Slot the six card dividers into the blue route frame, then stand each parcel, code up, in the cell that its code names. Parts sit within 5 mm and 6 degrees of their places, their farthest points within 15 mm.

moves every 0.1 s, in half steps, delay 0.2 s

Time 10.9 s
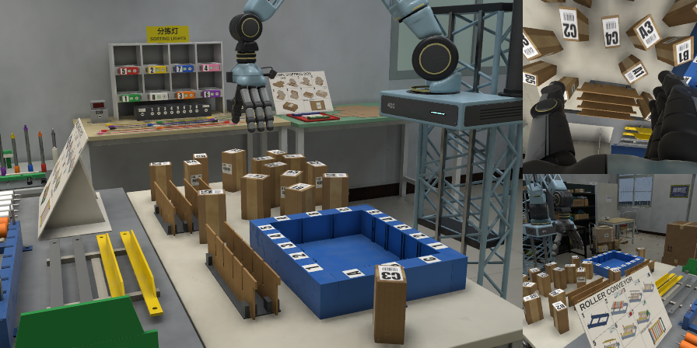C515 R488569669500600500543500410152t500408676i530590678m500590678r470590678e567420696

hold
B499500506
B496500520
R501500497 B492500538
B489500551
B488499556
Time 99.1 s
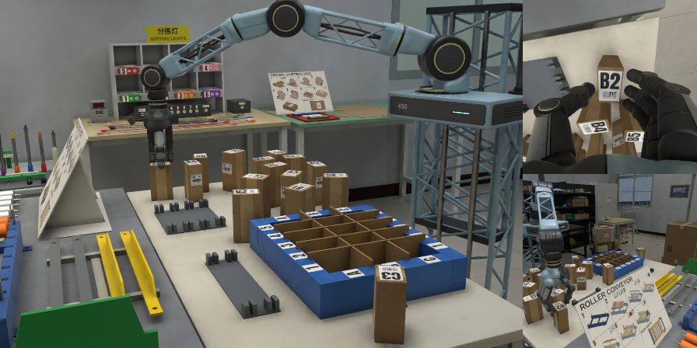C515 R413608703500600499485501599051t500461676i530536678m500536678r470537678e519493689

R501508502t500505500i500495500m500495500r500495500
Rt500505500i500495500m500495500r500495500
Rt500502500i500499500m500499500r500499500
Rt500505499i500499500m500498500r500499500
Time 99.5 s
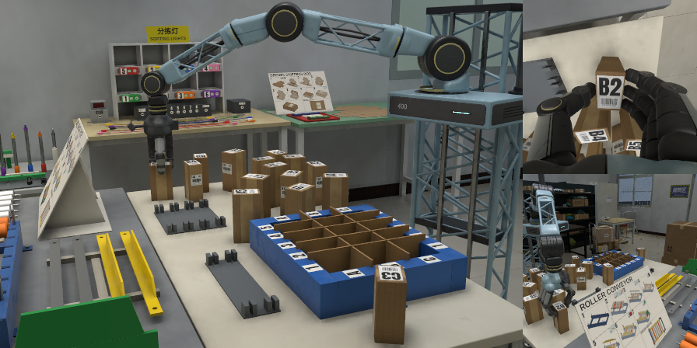C515 R413611703500600499484501599042t500466676i530531678m500531678r470531678e518496689

R500498500t500509497i500497499m500497499r500497499
R500486500i500496499m500496499
R500468500t500510498i500494499m500494499r500494499
R502434499t500509498
R503404496
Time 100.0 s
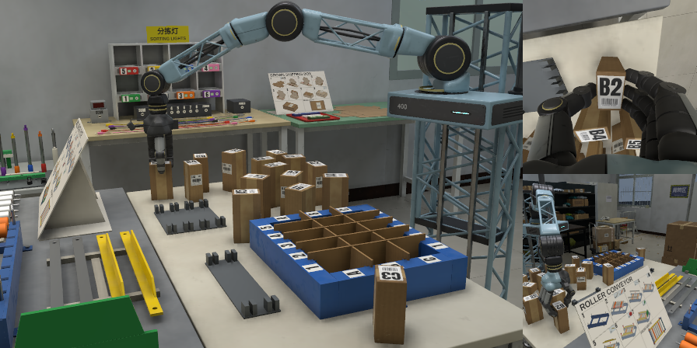C515 R413610703500600499484501599039t500468675i530531678m500531678r470531678e518496689

R508378489
R520372477e532410493
R537382457
R554398437499498498500
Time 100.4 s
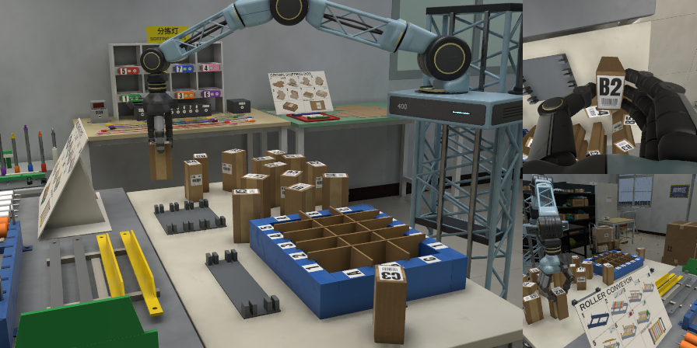C515 R414590702499600499484501599039t500468676i530530678m500530678r470530678e522484688

R572426415499496498500
R581452403
R589480397501496497500
R591494396501496497500
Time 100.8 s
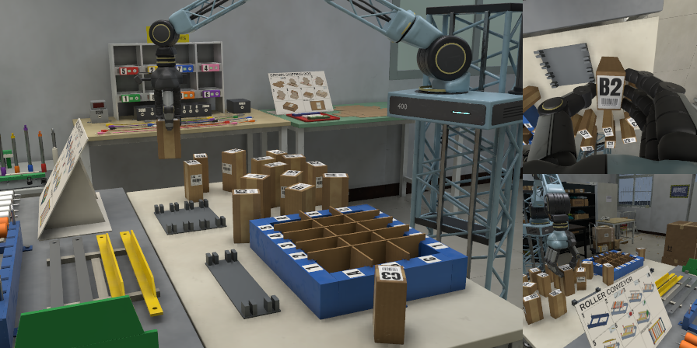C515 R423572690499600499483501599039t500468676i530530678m500530678r470530678e532461682

R592502394499496498500
R592502394500496500500
R593504395
R590504394501496497500e550456457
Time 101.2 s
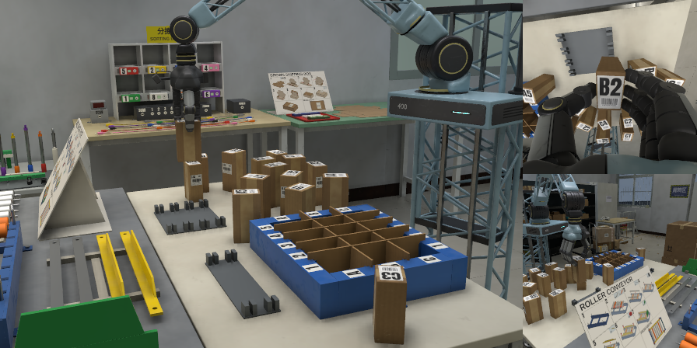C515 R445570666499600499480501598039t500468676i530530678m500530678r470530678e544445671

R590504394
R591504396499496498500
R592504394499496498500
R592504394499496498500
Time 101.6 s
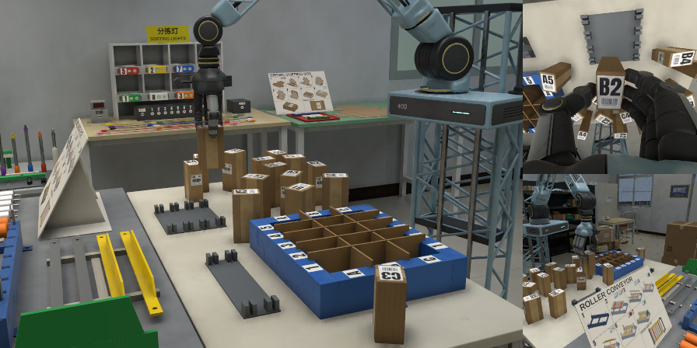C515 R463571645499600500478500598039t500468676i530530678m500530678r470530678e555435661

R590504394499496498500
R590504394500496500500
R590504394500496500500e543482461
R590504394499496498500
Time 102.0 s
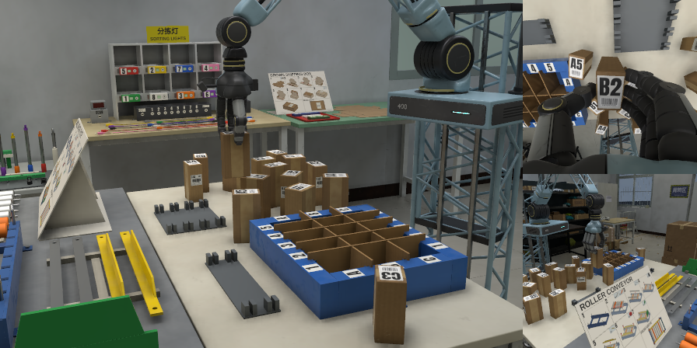C515 R482572623500600499476501597039t500468676i530530678m500530678r470530678e565429651

R589504397499496498500
R591504396
R592504394500496500500
R590504394
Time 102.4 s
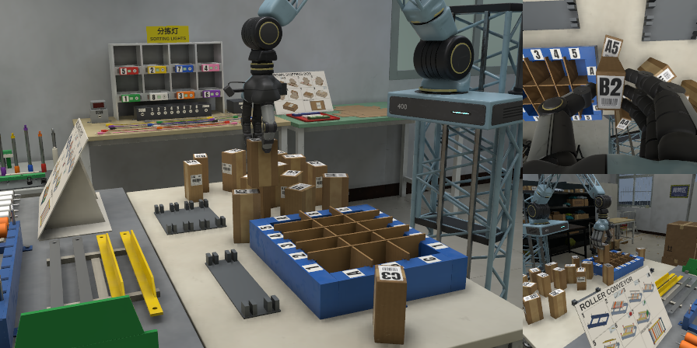C515 R501573601500600499473500596039t500468676i530530678m500530678r470530678e575425642

R589504395499496498500
R590504394499496498500e534502456
R591506396500496500500e534504456
R591506396500496500500
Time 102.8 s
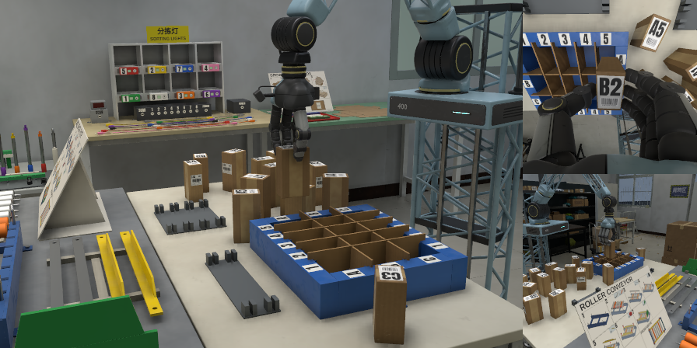C515 R520574579500600500471500596039t500468676i530530678m500530678r470530678e584424632

R591508396499496498500
R588508398499496498500
R577510408
R568510421500498500500
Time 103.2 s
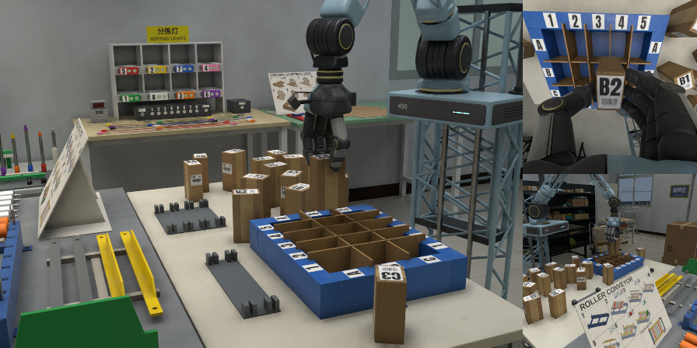C515 R539576558500600500468500595039t500468676i530530678m500530678r470530678e592426622

R553512440500498500500
R539512454
R523520475
R510528488e489514487
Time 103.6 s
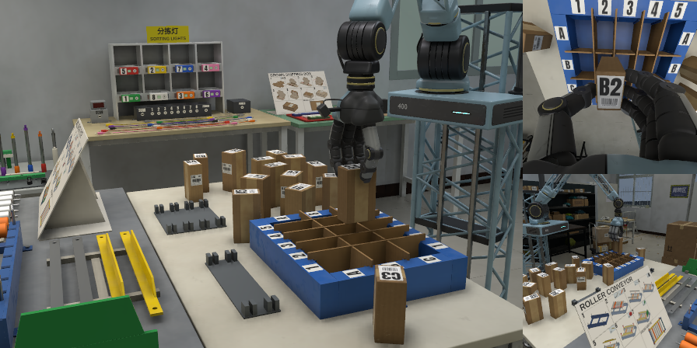C515 R552578543500600501467500594039t500468676i530530678m500530678r470530678e598429613

R501528497
R498522501
R500512500
hold
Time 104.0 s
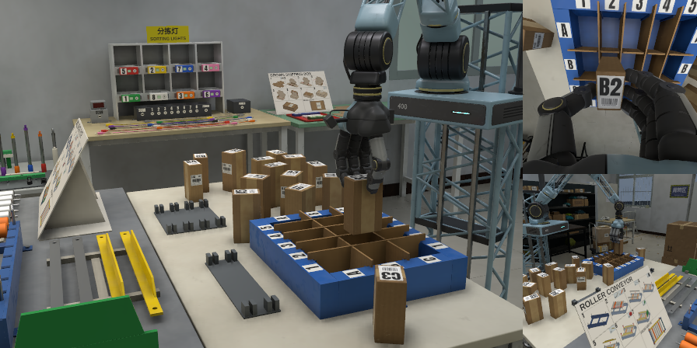C515 R554584540500600500467500594039t500468676i530530678m500530678r470530678e597432609

R500500500
hold
R501500502500498500500
R500510500499498503500
R498524501500500504500
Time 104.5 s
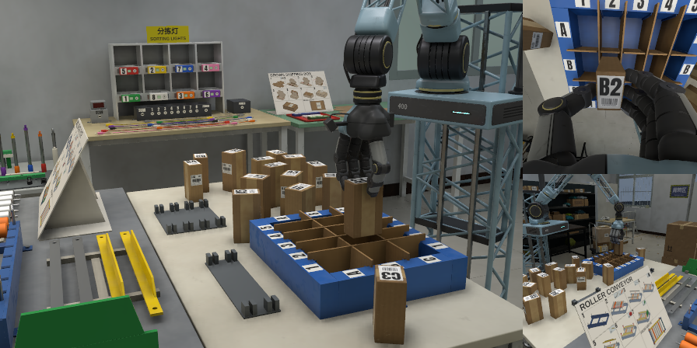C515 R554585540500600500467500594039t500468676i530530678m500530678r470530678e597433608

R500550500
R500572500501500502500
R500580500
R500572500
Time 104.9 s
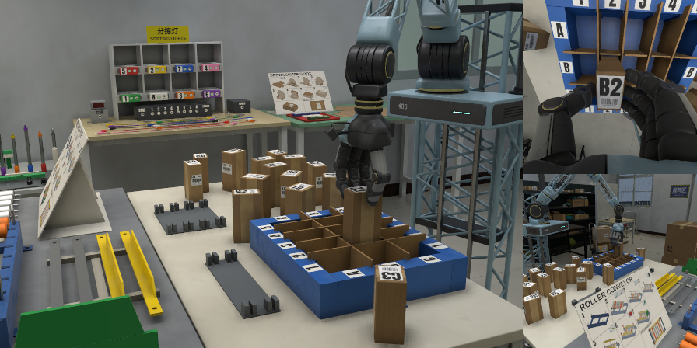C515 R554590540499600500466499594039t500468676i530530678m500530678r470530678e596435605

R501556502
R498540501
R500528500
R500518500
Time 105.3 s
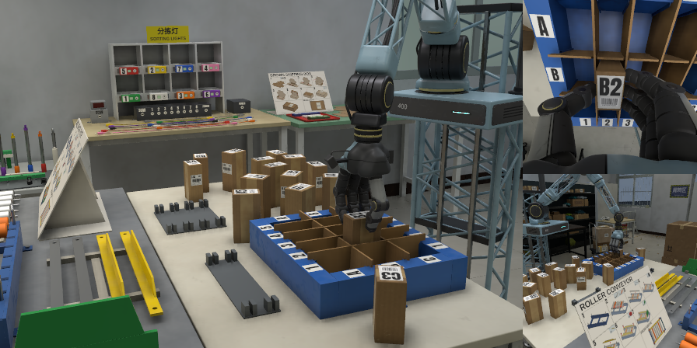C515 R554606540498600501466499594039t500468676i530530678m500530678r470530678e593444598

R501510502
hold
R500500500
hold
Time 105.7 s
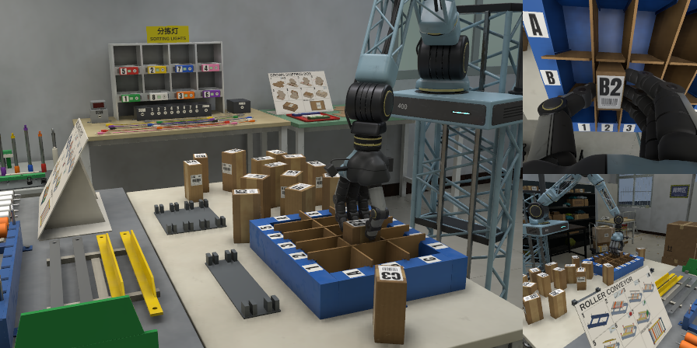C515 R554610540498600500466499594039t500468676i530530678m500530678r470530678e592446596

Rt500507499i500495499m500495499r500496499
R500500500t500503500i500498500m500498500r500498500
Rt500499500i500501500m500501500r500501500
R500502500
Ri500501500m500501500r500501500
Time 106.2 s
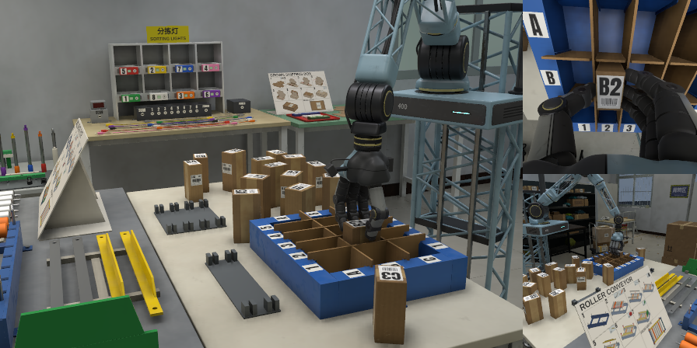C515 R554610540498600500466499594040t500467676i530530678m500530678r470531678e592447596

Rt500499500i500501500m500501500r500501500
Rt500497500i500503500m500503500r500503500
Rt500496500i500504500m500504500r500504500
hold
R500498500t500498500
R500486500
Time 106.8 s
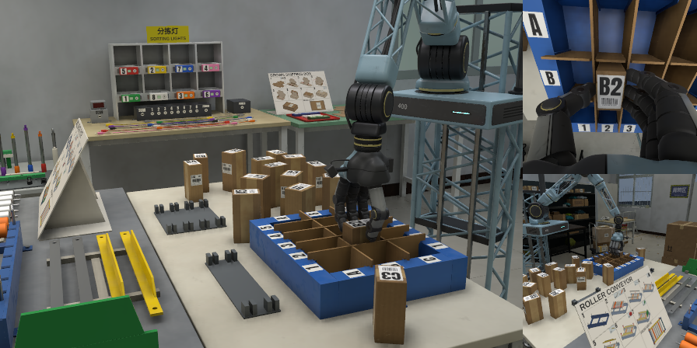C515 R554610540498600500466499594045t500465676i530533679m500533678r470533678e592447596

R500472500t500499500
R499456503i500501500m500501500r500501500
R498448505500498500500t500499500e504468530
R486448521500494500500
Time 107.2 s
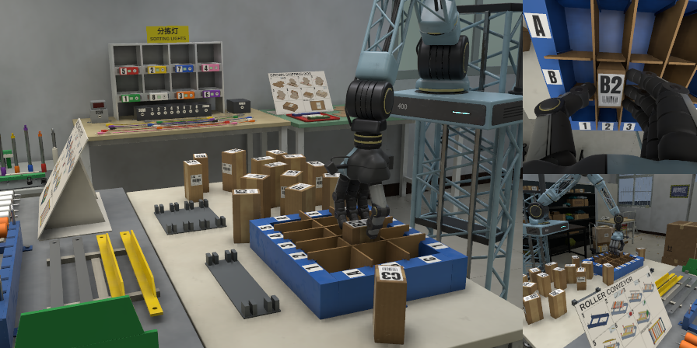C515 R554609540498600500466499594050t500462676i530535679m500536678r470536678e593445597

R469456545502488499500
R447466573501480497500
R431474595499472498500
R421482611500468500500
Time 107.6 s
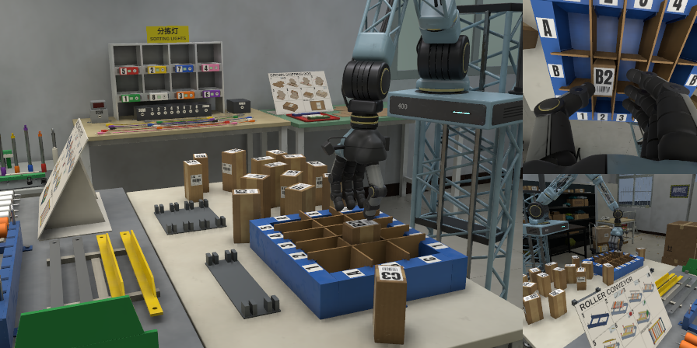C515 R551598544498600500462499593051t500462676i530536679m500536679r470537678e592438604

R419486614500466500500
R419490614502466499500e439484584
R417492615501468497500
R418494617501468497500
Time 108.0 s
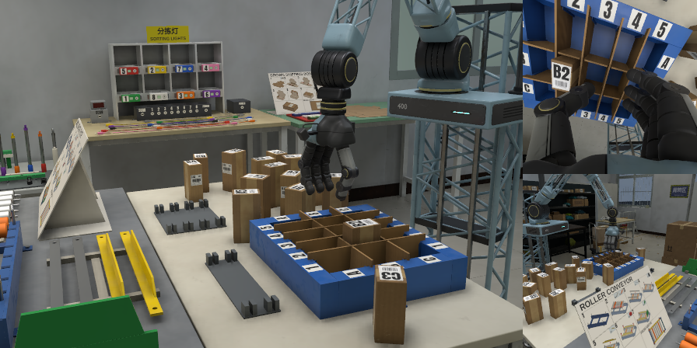C515 R536593565498600500443499582051t500462676i530536679m500536679r470537678e582432619

R419496614500468500500
R419496614500466500500
R417496615500466500500
R417496615500468500500
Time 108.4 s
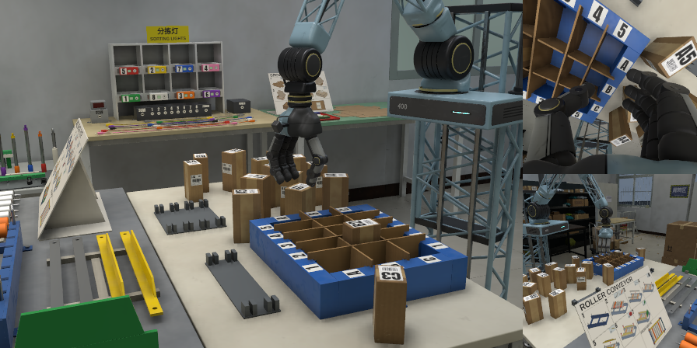C515 R519592589499600499425500566051t500462676i530536679m500536679r470537678e571430637

R419494614500468500500e456508587
R420494614502466499500e458512590
R419496616502466499500
R416498614500468500500
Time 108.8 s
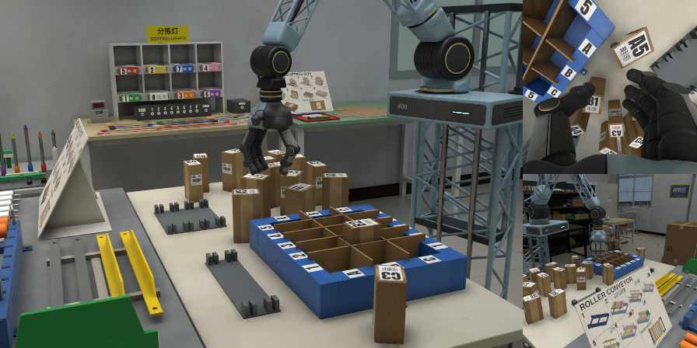C515 R504591610499600499413500549051t500462676i530536679m500536679r470537678e561431654

R418496613500468500500
R417496615500466500500
R419496614500466500500e469526585
R419496614500468500500e469530585
